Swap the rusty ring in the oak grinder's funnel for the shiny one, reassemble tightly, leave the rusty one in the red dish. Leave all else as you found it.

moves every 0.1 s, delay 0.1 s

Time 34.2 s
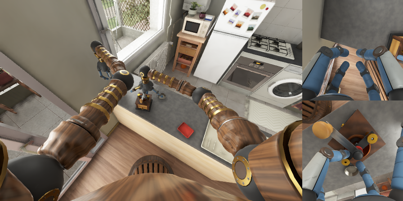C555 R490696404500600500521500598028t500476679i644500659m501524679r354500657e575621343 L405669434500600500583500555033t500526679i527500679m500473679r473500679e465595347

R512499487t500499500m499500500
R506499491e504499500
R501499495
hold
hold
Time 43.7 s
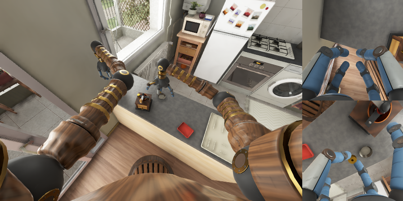C555 R521678398499600500532500595017t500481679i616500677m500518678r384500677e601621335 L404669434500600500583500555033t500526679i527500679m500473679r473500679e463595347

R549506492500504499500e530505478
R547512493499504499500e525507477
R542523495499505500500e519510477
R536532495500505500500t500509495m500488494e514512478
R532538495500505499500e509514479
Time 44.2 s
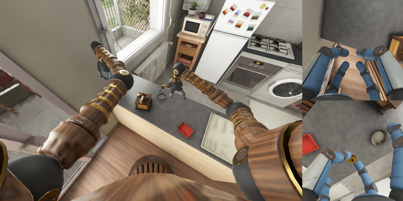C555 R547686395499600500540500591017t500481679i616500677m500518678r384500677e618626320 L404669435500600500583500555033t500526679i527500679m500473679r473500679e463595348

R528541495500505499500e504514481
R526542495500505499500e503514482
R527542496500504499500e502513483
R527542496500504500500e501513484
R526542495501504500500e499512485
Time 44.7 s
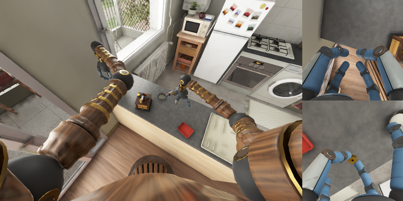C555 R563710393500600499548501588017t500482678i616500677m501519679r384500677e622634308 L404669435500600500583500555033t500526679i527500679m500473679r473500679e463595347

R522541496501504499500e496511489
R515539496e493510494
R507532498e491508499
R501523499501501500500e491506502
R499515499
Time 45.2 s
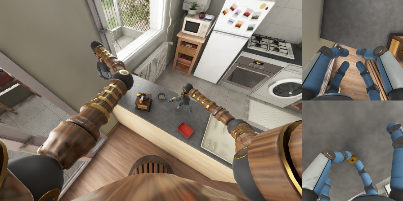C555 R572731392500600499552501585017t500482678i616500677m501519679r384500677e621640301 L404669435500600500583500555033t500526679i527500679m500473679r473500679e463595348

R499510498
R499505498
R499500499
hold
hold
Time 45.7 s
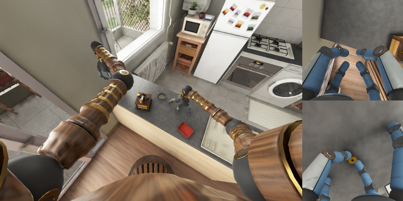C555 R572735392500600500553500585017t500482678i616500677m501518679r384500677e619642301 L404669435500600500583500555033t500526679i527500679m500473679r473500679e463595348

hold
hold
Rt500504498m499494497
Rt500499500m501500500
Rm500501500
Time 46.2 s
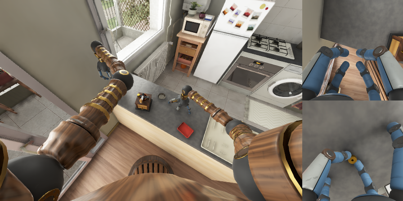C555 R572735392500600500553500585018t500481679i616500677m500518679r384500677e619642301 L404669435500600500583500555033t500526679i527500679m500473679r473500679e463595348

Rt500499500m500502500
Rt500498500m500502500
Rt500497500m500503500
Rt500493500i512500494m500507500r488500494
Rt500493500i517500491m500507500r480500489
Rt500494500i517500490m499505500r480500488
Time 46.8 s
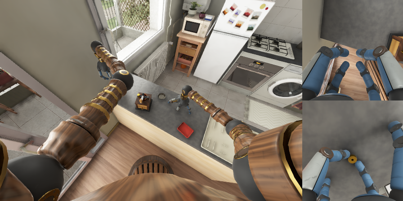C555 R572735392500600500553500585029t500475678i622500674m501524678r378500674e619642301 L404669435500600500583500555033t500526679i527500679m500473679r473500679e463595348

Rt500496500i516500489m499502500r484500489
R499495499t500499500i515500488r487500490
R499486499t500503499i510500493m500496498r493500494
R499476499t500508497i499500501m500491496r502500501
R497468499t500501501i502500498m500500501r498500498e506490508
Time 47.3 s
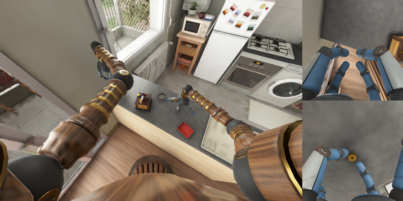C555 R572730392500600501553500585030t500474677i644500659m500523677r357500660e621641300 L404669435500600500583500555033t500526679i527500679m500473679r473500679e463595347

R490462500499501500500t500499501i502500499m500501501r498500498e504488512
R481458501499502500500t500502500i499500501m500497499r501500501e499489517
R473457502500502500500t500500501i502500498m500503501r498500499e495490520
R471456503500502499500t500499501e493489523
R471456503e491488524
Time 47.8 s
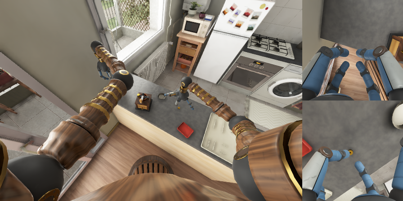C555 R563710393500600501555500584029t500475678i644500659m500523677r356500659e622636305 L404669435500600500583500555033t500526679i527500679m500473679r473500679e463595348

R471456502499502500500e490487525
R471456502e489486526
R469457502500502500500e487486527
R466462504500502500500e483486529
R460469504e477487530
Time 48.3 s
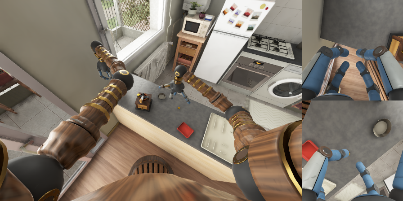C555 R547686395500600500558499581033t500473679i646500657m500526679r354500658e618630317 L404669435500600500583500555033t500526679i527500679m500473679r473500679e463595347

R454478505500502500500e471489530
R450488505e466493528
R448496505500502501500e463495526
R448499506e461494524
R449499506501501500500e460493523
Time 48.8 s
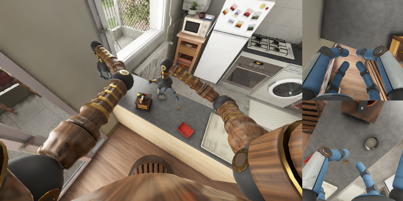C555 R522678399500600499561500579033t500473679i646500657m500526679r354500658e603625331 L404669434500600500583500555033t500526679i527500679m500473679r473500679e464595347

R449499505501502500500e459493521
R449499505e458492520
R449499505501502501500e457491518
R449499505e456490516
R449499506501501501500e454488515
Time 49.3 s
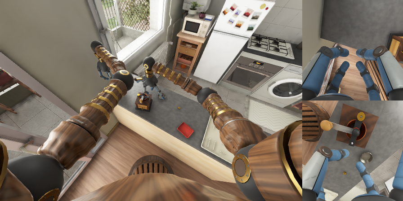C555 R493678402500600499564500577033t500473679i646500657m500526679r354500658e581621342 L405669434500600500583500555033t500526679i527500679m500473679r473500679e464595347

R451502505501502501500e454489512
R455507504501502501500e456492508
R466512503e465495504
R483518501501501500500e479501499
R496516500e491503498
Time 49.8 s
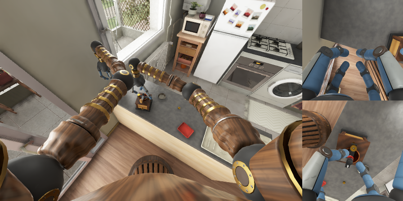C555 R470682405501600499566500575033t500473679i646500657m500526679r354500658e559616347 L405670434500600500583500555033t500526679i527500679m500473679r473500679e465595347

R502508499
hold
hold
hold
R501507499
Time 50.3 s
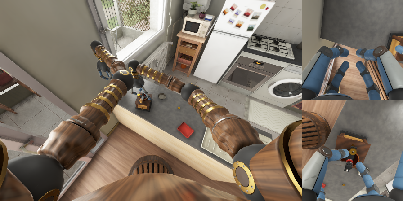C555 R470686405500600500566500575033t500473679i646500657m500526679r354500658e556617346 L405669434500600500583500555033t500526679i527500679m500473679r473500679e464595347

R501515500
R501518500
R501518499
R501517498
R500513498
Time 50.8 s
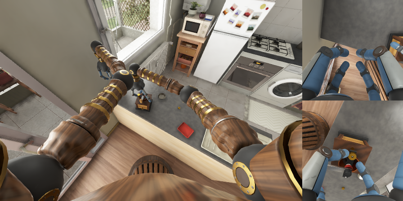C555 R470694406501600500566500575033t500473679i646500657m500526679r354500658e555620345 L405669434500600500583500555033t500526679i527500679m500473679r473500679e464595347

R500506499
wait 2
R501499498t500503500m500498500
Rt500505500m500496500
Rt500506500m500495500
R501499499t500506500m500495500
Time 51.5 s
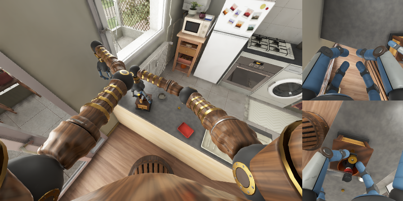C555 R470697406500600500566500575029t500476679i646500657m500525679r354500658e555621344 L405669434500600500583500555033t500526679i527500679m500473679r473500679e464595347

Rt500505500m500495500
Rt500500499m500495500
Rm500495500
Rt500507497i500500501m500494497
Rt500517492i497500503m500482489r504500504
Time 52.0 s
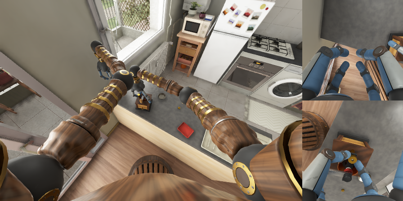C555 R470697406500600500566500575021t500479679i646500657m500519680r354500658e555621344 L405669434500600500583500555033t500526679i527500679m500473679r473500679e464595347

Rt500525486i493500506m500471479r507500506
R501499499500499500500t500527483i492500506m500467476r507500506
R501499499500489501500t500526484i492500506r508500506
R501498499500477501500t500525484i492500506r508500506e499491505
R501498499500472500500i492500505r508500506
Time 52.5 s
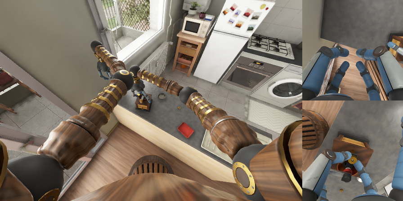C555 R470697406500600500561500579016t500482679i638500664m499517678r362500664e555621344 L405669434500600500583500555033t500526679i527500679m500473679r473500679e464595347

R502499499500472500500i492500505m502467476r508500505
R502498499500472500500i492500505r508500505
R502498499501472500500i492500505r506500504e499491506
R502499499501473500500i492500505r507500504
R502499499500473500500i491500504m503467476r505500502
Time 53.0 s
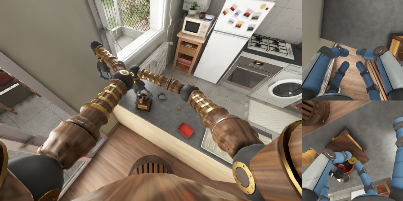C555 R470698406500600500506500600015t500482679i625500672m499517678r374500673e557617347 L405669434500600500583500555033t500526679i527500679m500473679r473500679e464595347

R502498499499472500500i492500504r502500501
R501498499500474500500r503500501
R501499499500484500500m501467476r504500502
hold
Rr504500501
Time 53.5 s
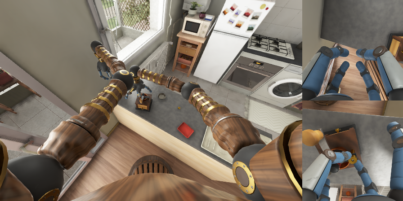C555 R470697406500600500466500594016t500482679i616500677m500517678r380500675e557615347 L405669434500600500583500555033t500526679i527500679m500473679r473500679e464595347

hold
Rt500519489m501474483r501500500
Rt500507497m500491495r498500500
Rt500499500m500501500
Rt500499500m500501500r499500500
Rt500498499m500501499
Rt500498499m500502499
Rt500497499m500503499
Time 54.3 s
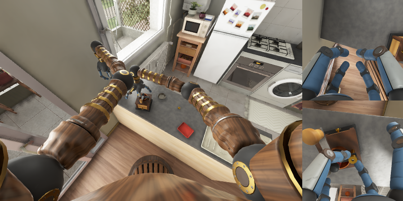C555 R470697406500600500466500594021t500479679i616500677m500520678r382500677e556615348 L405669434500600500583500555033t500526679i527500679m500473679r473500679e464595347

Rm500503500
R501498498500503500500t500498500i511500494r489500494e497496502
R501498498500515500500i519500489m500502501r483500490e497499500
R501498499501529500500i520500488r480500487
R500499498500535500500i518500488r485500489
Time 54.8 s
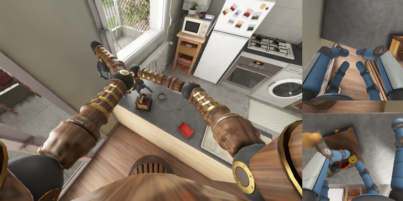C555 R470697406500600500481500598027t500476678i629500670m500523678r370500670e557615348 L405669434500600500583500555033t500526679i527500679m500473679r473500679e464595347

R500498498500534500500i513500491r488500491e493504497
R501499499500521500500
Ri504500496r496500496
hold
Rr499500498
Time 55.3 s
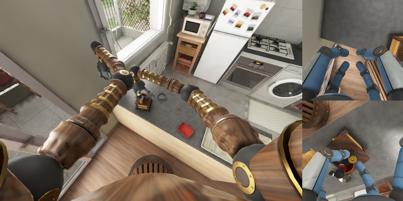C555 R470697406500600500521500598028t500476678i644500659m500524679r356500660e556618346 L405670434500600500583500555033t500526679i527500679m500473679r473500679e464595347

R500498498r497500497
R499498495r497500497
R497498492i501500500
R490499491r497500497
R484499494r494500494
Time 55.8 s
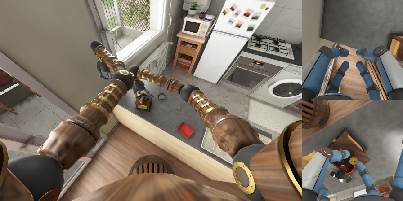C555 R469697404500600500521500598030t500476678i647500657m499526679r361500663e556618346 L405670434500600500583500555033t500526679i527500679m500473679r473500679e464595347

R490499509
R501499522m501496498r493500494
R511498512m500498499
R518499495m500499500r497500497e516503500
R523499494r497500497e521504499
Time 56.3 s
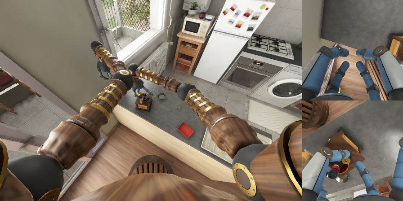C555 R468697408500600499520501598029t500475679i646500657m500524678r356500660e552616346 L405670434500600500583500555033t500526679i527500679m500473679r473500679e465595347

R524499498t500501500r497500497e517502499
R513499487t500503499
R499499475t500504499
R488500485t500501500r496500496
R483499502r496500496
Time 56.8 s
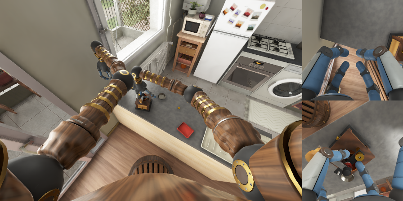C555 R472697402500600500521500598028t500476679i646500657m498524679r357500660e560620345 L404669434500600500583500555033t500526679i527500679m500473679r473500679e463595347

R479499503m502500500
R478499499
R488499510m505496499
R502498522m503495498e484486506
R513498512m500499499e501493504
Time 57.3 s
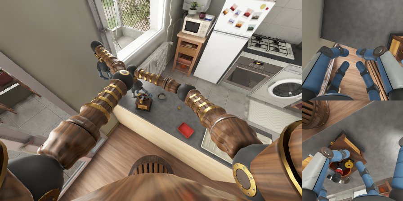C555 R465697407500600499521501598029t500476679i646500657m501525679r357500660e551617346 L405669434500600500583500555033t500526679i527500679m500473679r473500679e465595347

R519498495e517504499
R523499494e520506497
R524499499e516502499
R513499487t500503498
R498500474t500504498
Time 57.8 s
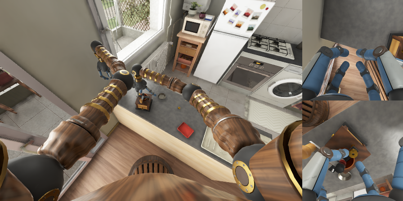C555 R474696407500600500521500598030t500475680i646500657m500524678r357500660e559617347 L405669434500600500583500555033t500526679i527500679m500473679r473500679e464595347

R488500485t500501499
R483499503
R479498503
R478499498m504499500
R489499510t500499501m504496499
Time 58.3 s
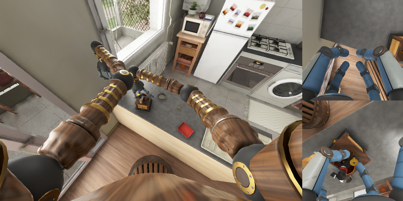C555 R466697403500600499521500598032t500476678i646500657m499528680r357500660e553618346 L405669434500600500583500555033t500526679i527500679m500473679r473500679e464595347

R503498523m503495499
R513498512m500498499e501493504
R518499494m499500500e517502500
R523499494
R523498499t500502499
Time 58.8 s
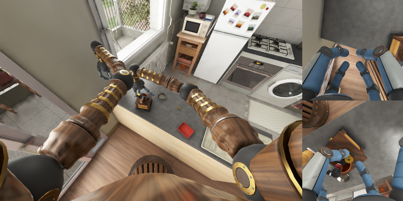C555 R470696407500600500520500598030t500474680i646500657m500524679r357500660e555616347 L405669434500600500583500555033t500526679i527500679m500473679r473500679e465595347

R512499487t500504498
R499500475t500504498
R489500485t500501499
R483499502
R479499503t500499501e474489506
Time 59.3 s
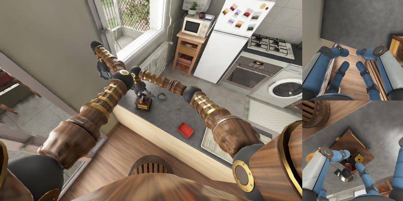C555 R470696403500600500521500598029t500477678i646500657m496525679r357500660e557619345 L404669434500600500583500555033t500526679i527500679m500473679r473500679e464595347

R478499499t500499501m504499500
R489499510m505495498
R502499522
R513498512m500498499
R518498495m499500500
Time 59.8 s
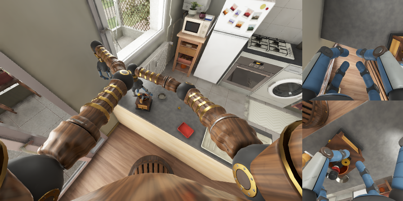C555 R466696409500600499520501598029t500476679i646500657m501524679r357500660e550615347 L405669434500600500583500555033t500526679i527500679m500473679r473500679e465595347

R523499494
R524499499t500502499e517501500
R513499487t500504498e513503498
R499499475t500504498e507507496
R488500484t500501499
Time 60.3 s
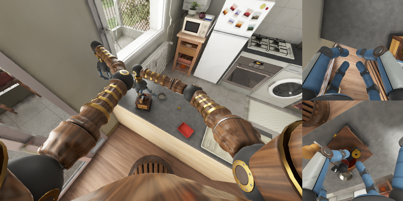C555 R474696404499600500520500598028t500476679i646500657m500524679r357500660e560618346 L405669434500600500583500555033t500526679i527500679m500473679r473500679e464595347

R483499502t500499500
R478498504
R478499499
R489499510m505496498
R503499522m503495498
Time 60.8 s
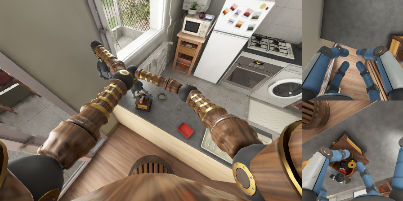C555 R465696403500600499520501598031t500476678i646500657m500526680r357500660e553618346 L405669434500600500583500555033t500526679i527500679m500473679r473500679e464595347

R513498512m500498499
R516498494m499500500e515501500
R512499488
R506499491t500502500
R501499494
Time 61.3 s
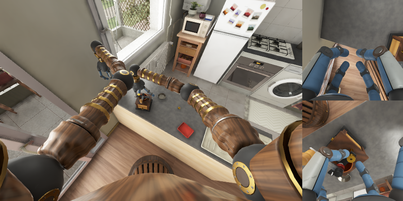C555 R470696406500600500520500598029t500475679i646500657m500524678r357500660e555617347 L405669434500600500583500555033t500526679i527500679m500473679r473500679e464595347

Rt500501500
hold
hold
R500499496
R498499493
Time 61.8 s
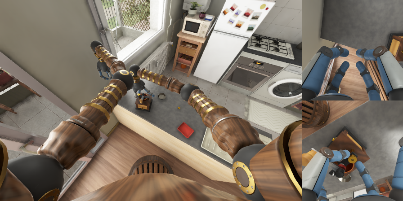C555 R470696405500600500520500598028t500476679i646500657m500524679r357500660e556617346 L405669434500600500583500555033t500526679i527500679m500473679r473500679e464595347

R490499491
R484499493
R490499509m500497499
R501499523m500496499
R512499513
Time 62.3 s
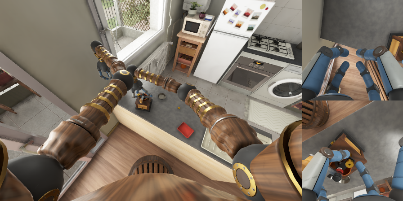C555 R465696407500600500521500598029t500476679i646500657m500525679r357500660e551617347 L405669434500600500583500555033t500526679i527500679m500473679r473500679e464595347

R518499495
R523498494e520504499
R524499498e517501500
R513499487e513504498
R499500475
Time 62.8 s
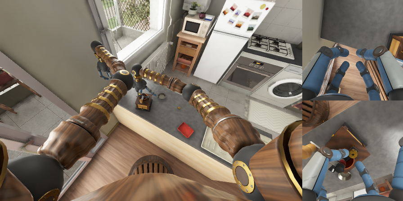C555 R474696407500600500521500598030t500475679i646500657m500524679r357500660e558617347 L405669434500600500583500555033t500526679i527500679m500473679r473500679e464595347

R489500485
R483499502
R478499503m502500500
R478499499
R489499510m506496498
